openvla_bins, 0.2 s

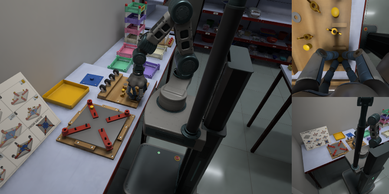R -57 -7 1148, -9 77 63, 47 59 -66, 21, tips 0 -20 157, 20 0 157, 0 20 158, -20 0 158. Base. Camera 754, 9 -77 -63

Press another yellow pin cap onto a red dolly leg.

127 132 129 128 128 128 34 128 128 128 128 128 128 128 128 128 128 128 128 128 128 128
